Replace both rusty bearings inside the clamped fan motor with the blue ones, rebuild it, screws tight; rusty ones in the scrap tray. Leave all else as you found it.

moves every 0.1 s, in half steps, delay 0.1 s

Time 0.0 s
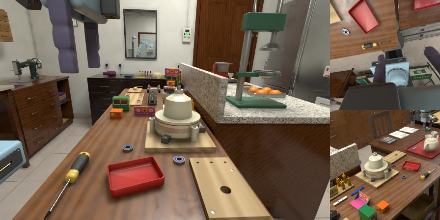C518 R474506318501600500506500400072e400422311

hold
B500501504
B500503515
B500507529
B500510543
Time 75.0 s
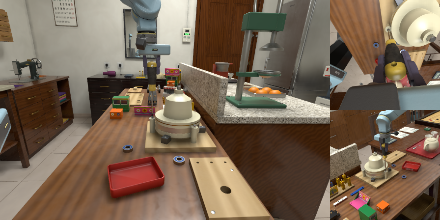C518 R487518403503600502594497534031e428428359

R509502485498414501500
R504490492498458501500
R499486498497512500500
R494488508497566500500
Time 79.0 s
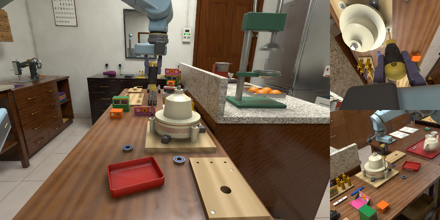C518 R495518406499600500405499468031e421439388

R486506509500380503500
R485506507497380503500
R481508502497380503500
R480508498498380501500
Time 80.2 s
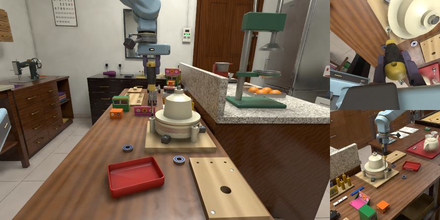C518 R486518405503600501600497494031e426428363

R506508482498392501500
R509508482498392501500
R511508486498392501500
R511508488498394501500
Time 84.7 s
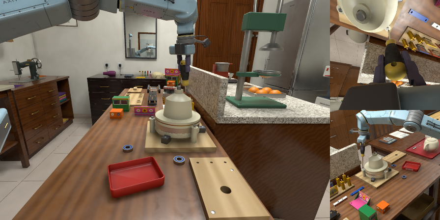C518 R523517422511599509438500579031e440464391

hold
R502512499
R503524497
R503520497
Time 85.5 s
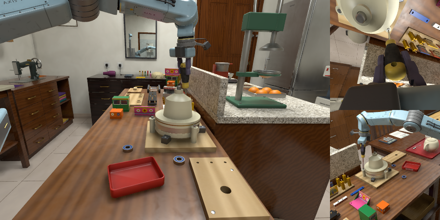C518 R524519421511599509429502570031e441465391

R508506516485390491500
R505506516487390493500
R503506516488392494500
R499508514488392494500
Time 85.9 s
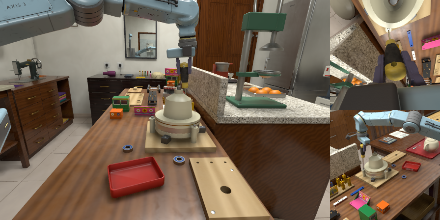C518 R525519425511599507401511496031e445469388

R494508515487392493500
R493508513487390493500
R492508512485388494500
R489510509487390493500
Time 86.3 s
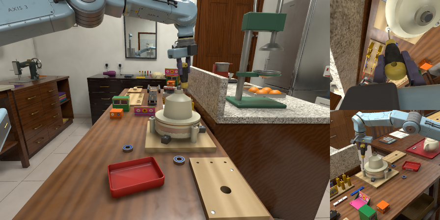C518 R524519427512599506428513432031e445469388

R485510507487394493500
R484510505485390494500
R484508500485388494500e487476500
R483510495485388494500e488470494
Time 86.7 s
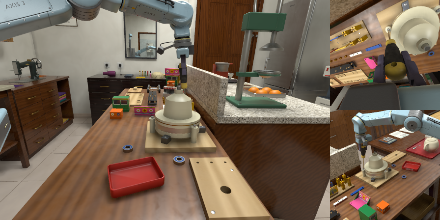C518 R521519429513599506500506400031e443465388

R484510493484386493500e490468488
R487510490484388493500
R489510486485388494500
R493510485484386493500
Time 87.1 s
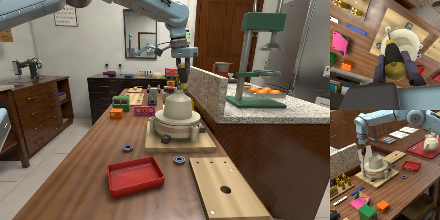C518 R518519428515599506574493433031e441457385

R495510484484386493500
R499508483484390493500
R500508482485390494500
R506508482487392493500
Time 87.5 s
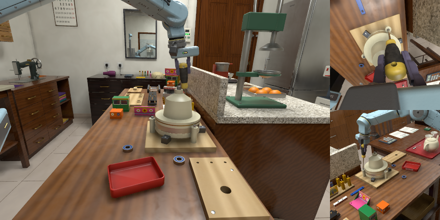C518 R517520424515599508598484511031e441453379

R507508484487396493500
R508504488488408494500
R505494493492446496500
R500486497497494500500
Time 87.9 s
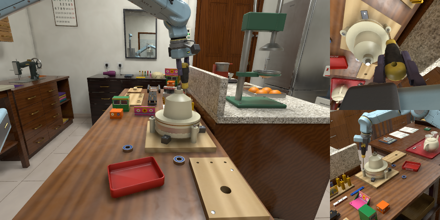C518 R518520422514599509565484574031e445452372

R495486504505548503500
R492494509511586507500
R493500513512602508500
R496498514512604508500
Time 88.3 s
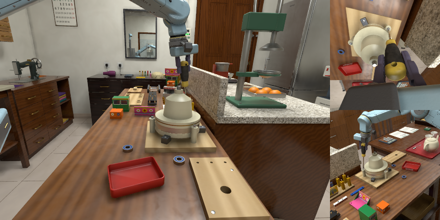C518 R517518423514599508591484538031e443451374

R500498516512606508500
R503498516512608506500
R504500515512608506500
R507496512513608507500
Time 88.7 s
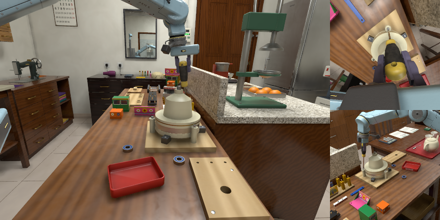C518 R517518426515599506591489461031e441453381

R512498511513612510500
R513498510513612510500
R515498506515614509500
R515498503513612507500
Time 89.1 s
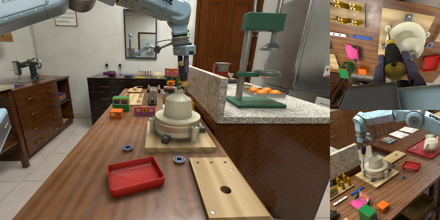C518 R519517428513599505531501405031e441460386

R516498500512610508500
R516498497512608508500
R515498493513608507500
R512500490513608507500
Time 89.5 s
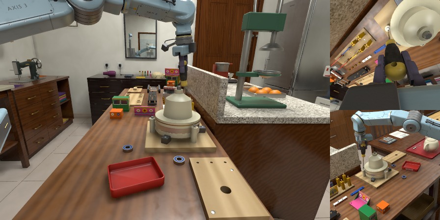C518 R523517428511599505451510413031e444467388

R511500488515606509500
R509500485515606509500
R505498483513608507500
R500498484512608508500
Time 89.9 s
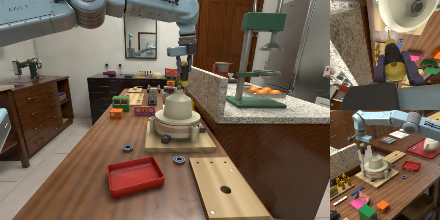C518 R525517425510599507404512476031e445470387

R499500486512608508500
R496502485513608507500
R493502488513606507500
R493500488513596507500
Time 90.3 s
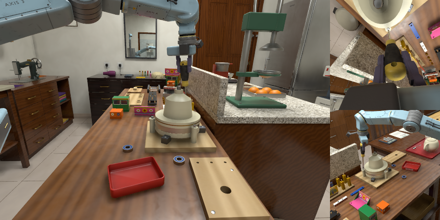C518 R524517422511599509415505553031e443466389

R497502493507554505500
R497500497501516502500
R498500501
hold
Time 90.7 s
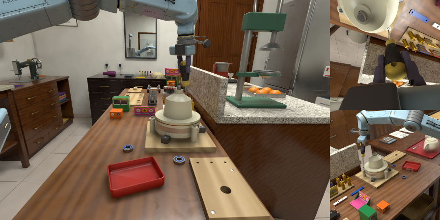C518 R523517421511599509438500579031e440464391

hold
R501510502
R504518502499492498500
R507514505495456497500
R508506509491416495500
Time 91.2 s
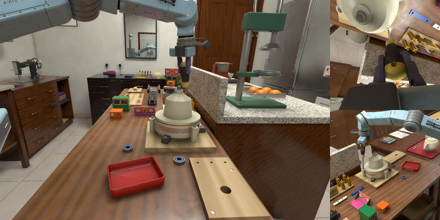C518 R524519422511599509434501575031e441465391

R507504512489396493500
R506504513487394493500
R501504514487394493500
R499506514487390493500
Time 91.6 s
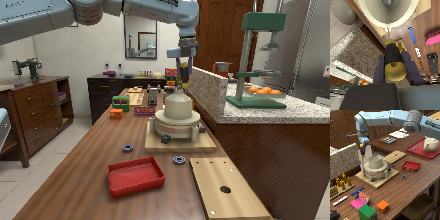C518 R525519424511599508402509519031e444468388

R496506514487390493500
R494506512487394493500
R493506511485390494500
R489508509487392493500
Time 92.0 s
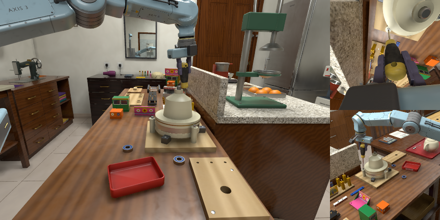C518 R524519427511599507420513442031e445469387

R487508506485392491500
R484508503485388491500
R486508501484386493500e486476501
R486510496484390493500
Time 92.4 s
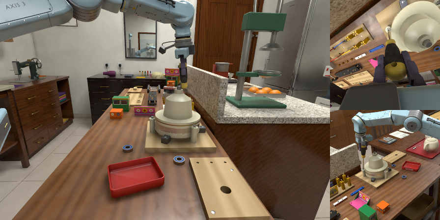C518 R521519429512599506499507400031e443464387

R485510494482388491500
R487510490484386490500
R491510486485388491500
R493510485484388493500
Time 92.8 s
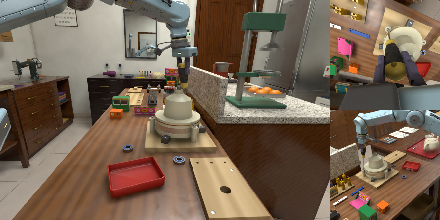C518 R518519428514599506566495425031e441458385

R496510483484388493500
R499508483485388491500
R502508480485390491500
R505508483485394491500
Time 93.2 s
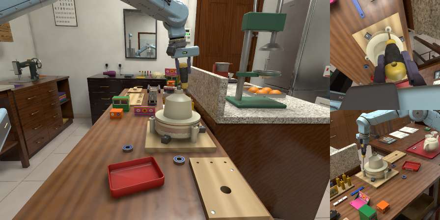C518 R517520425515599508599485500031e442453379

R509508485485394491500
R510504487487406493500
R508496491492442496500
R502486496499490498500
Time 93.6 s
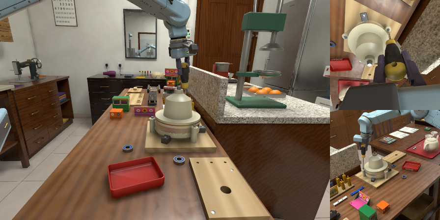C518 R518520422514599509571484569031e445453373

R497486503504544502500
R492492509509584505500
R493500513512600508500
R496500514513604507500
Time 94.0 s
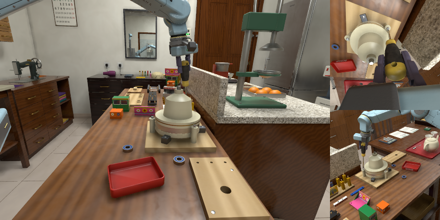C518 R517518423515599508590483541031e443452376

R499498514513608507500
R501498514512606508500
R504498515512608508500
R507498515512610508500
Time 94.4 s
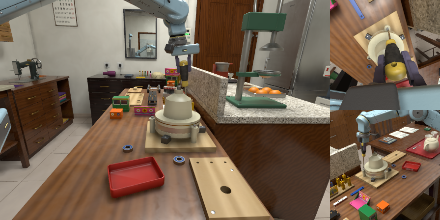C518 R517517426514599506592489462031e441455382

R510498512513610507500
R513498510513612507500
R515498506515614509500
R515498503515612509500
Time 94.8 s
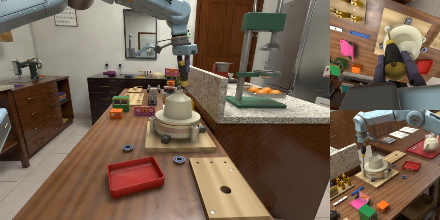C518 R519517428514599505543499410031e441460386

R516498500513610510500
R515498496512608508500
R515500493513608507500
R511498491513606507500
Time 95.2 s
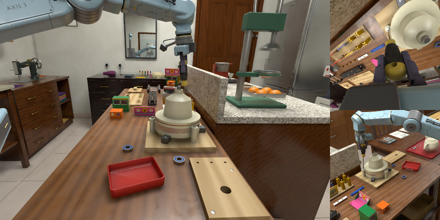C518 R522517428511599505462509408031e444468388

R510498490513606507500
R508502488512608508500
R506500485515608509500
R503500485513606507500
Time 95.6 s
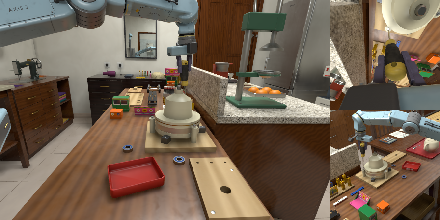C518 R525517426510599507404512475031e445469387

R497498484513606507500
R496500485513606507500
R494500487515606509500
R493500488512596508500
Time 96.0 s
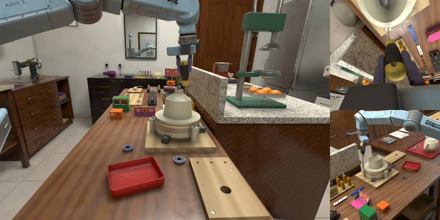C518 R524517423511599509410506543031e443466389

R495500494507560505500
hold
R500502500500502500500
hold
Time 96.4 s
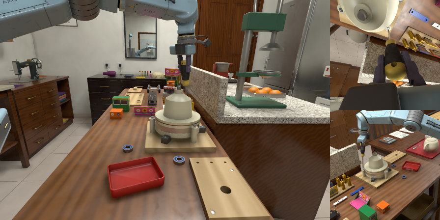C518 R524517421511599509438500579031e440464391

R498502501
R498510501
R500518503500490500500
R503512507495452497500
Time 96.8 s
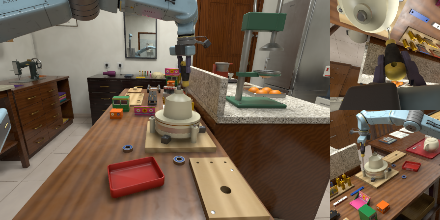C518 R523518421511599509438500579031e440464391

R508506509489414493500
R507506512487394493500
R506504513488392494500
R501506514488394494500
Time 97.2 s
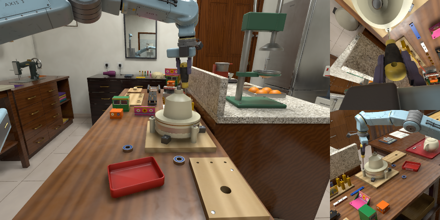C518 R525519424511599508404509526031e444468388

R499506514487392493500
R496506514487390493500
R493506511488394494500
R490508510487392493500
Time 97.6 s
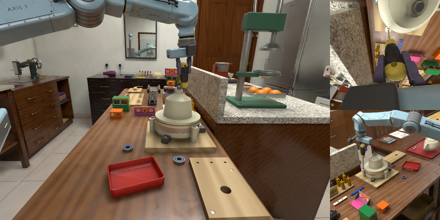C518 R524519426511599507411513457031e445469387

R488508510484390493500
R486508509484392493500
R486508501485390494500
R484510500485386494500
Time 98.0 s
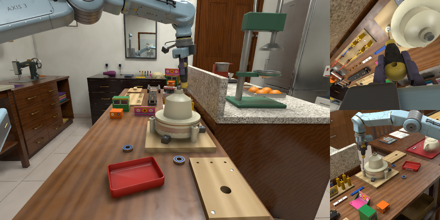C518 R522519429513599506479508403031e443465387

R483510495484386493500
R484510493484386493500
R487510490485390494500
R490510488485388494500e496476483
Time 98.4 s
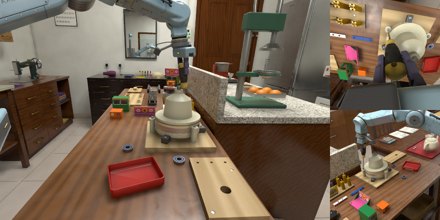C518 R518519428514599506560496420031e441457384

R492510484484388493500
R495510484484388493500
R498508481485388494500
R502508480485390494500
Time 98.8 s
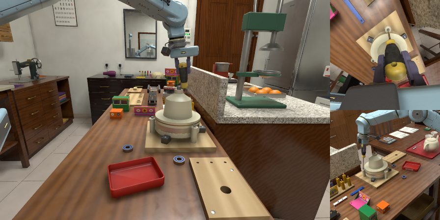C518 R517519426515599507597486480031e441453380

R505508483487394493500
R507508484487396493500
R507504487488410494500
R505494491492448496500
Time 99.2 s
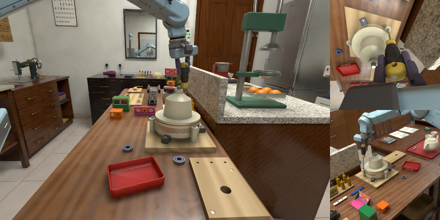C518 R518519422515598509575483564031e445452372

R500486497497496500500
R495486504504548505500
R493494511511586507500
R493500513512602508500
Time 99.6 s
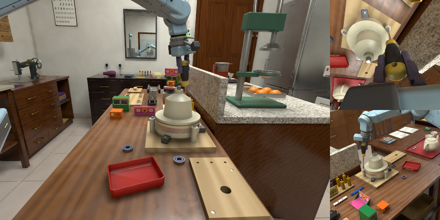C518 R518518422515599508576483563031e444451373

R494498512513606507500
R499500514512606506500
R503498516512610508500
R505498516512610508500
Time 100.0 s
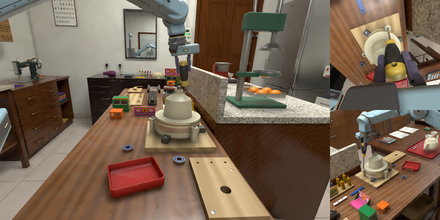C518 R517517425515599507598486489031e441452379

R509498514513614507500
R510498512513614507500
R513498510515614509500
R515498506515612509500
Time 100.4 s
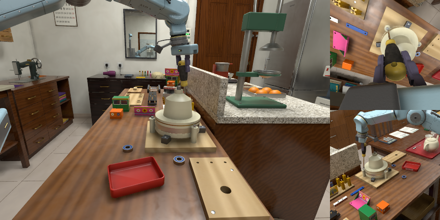C518 R519517428514599505549497413031e441460386

R517496502515612509500
R516498500512610508500
R515500496512610508500
R513500494513608507500
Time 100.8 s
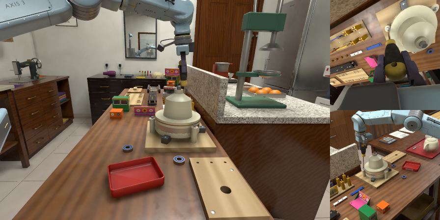C518 R522517428511599505468508406031e444467388

R512498490513608507500
R510500487513606507500
R507500487513606507500
R504498486515608509500
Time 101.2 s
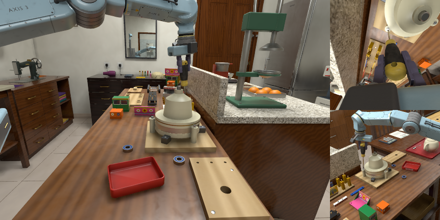C518 R524517426511599507410512458031e445469387

R503500485515608509500
R500500484513608507500
R495500484512608508500
R493500488512604508500
